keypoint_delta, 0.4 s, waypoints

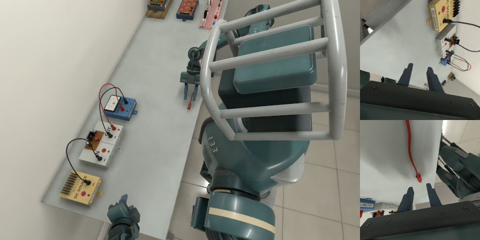R 3 857 629, -16 75 -64, 97 -1 -25, 33. L -220 757 123, -18 75 64, -37 -65 66, 36. Base. Camera 909, -5 86 51, 100 5 0

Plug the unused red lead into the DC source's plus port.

R497528485506501499495501502 L500500500 B500500500
